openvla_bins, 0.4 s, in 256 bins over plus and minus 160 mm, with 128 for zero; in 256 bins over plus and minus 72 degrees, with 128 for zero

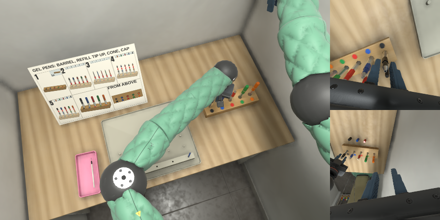R 384 -368 851, 19 58 79, 78 -58 24, 30. L 208 -52 1039, 0 37 93, -95 -29 11, 22. Base. Camera 1068, 0 -37 -93

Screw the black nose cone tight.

128 128 128 128 128 128 69 128 128 127 128 113 90 51 128 128 128
